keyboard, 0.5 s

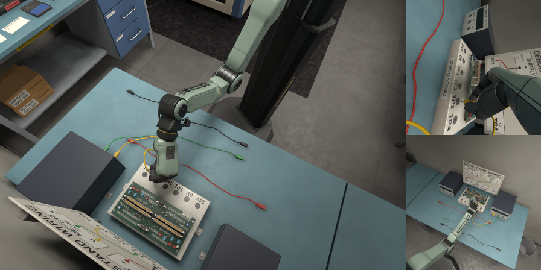R -140 718 185, -58 77 -25, 40 1 -92, 0, tips 24 42 149, 22 68 150, 8 54 76, -14 52 67. Base. Camera 816, 4 90 44, 100 -4 0

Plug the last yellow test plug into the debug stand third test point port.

> f4 thumb -1 -7 2 index -1 6 2 middle 0 0 1 ring 0 -1 1
